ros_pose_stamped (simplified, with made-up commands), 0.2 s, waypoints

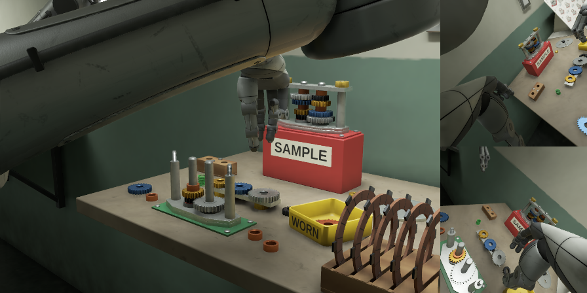R 596 128 139, 0 0 -100, 70 71 0, 54, tips 13 16 134, 26 86 135, 7 86 136, -11 43 71. L 500 480 189, 0 0 -100, -100 0 0, 104, tips 9 10 133, 25 -112 135, 6 -113 135, -11 -113 131. Camera 236 -559 303, 38 90 -23, 92 -39 -1
right_pose: {position: {x: 0.5960, y: 0.1282, z: 0.1386}, orientation: {x: 0.379, y: 0.925, z: -0.001, w: 0.001}}
right_gripper: {position: 0.0538}
right_thumb: {thumb_x: 0.0129, thumb_y: 0.0160, thumb_z: 0.1342}
right_index: {index_x: 0.0259, index_y: 0.0858, index_z: 0.1355}
right_middle: {middle_x: 0.0070, middle_y: 0.0863, middle_z: 0.1356}
right_ring: {ring_x: -0.0110, ring_y: 0.0434, ring_z: 0.0709}
left_pose: {position: {x: 0.5004, y: 0.4798, z: 0.1892}, orientation: {x: 0.707, y: -0.707, z: -0.001, w: 0.002}}
left_gripper: {position: 0.1037}
left_thumb: {thumb_x: 0.0088, thumb_y: 0.0099, thumb_z: 0.1331}
left_index: {index_x: 0.0249, index_y: -0.1125, index_z: 0.1348}
left_middle: {middle_x: 0.0065, middle_y: -0.1126, middle_z: 0.1353}
left_ring: {ring_x: -0.0114, ring_y: -0.1132, ring_z: 0.1313}

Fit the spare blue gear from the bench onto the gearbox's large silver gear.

right_pose: {position: {x: 0.5432, y: 0.2090, z: 0.1441}, orientation: {x: 0.367, y: 0.930, z: 0.000, w: 0.002}}
right_gripper: {position: 0.0541}
right_thumb: {thumb_x: 0.0127, thumb_y: 0.0158, thumb_z: 0.1341}
right_index: {index_x: 0.0259, index_y: 0.0860, index_z: 0.1355}
right_middle: {middle_x: 0.0073, middle_y: 0.0865, middle_z: 0.1355}
right_ring: {ring_x: -0.0110, ring_y: 0.0437, ring_z: 0.0705}
left_pose: {position: {x: 0.4998, y: 0.4801, z: 0.1893}, orientation: {x: 0.707, y: -0.707, z: 0.000, w: 0.001}}
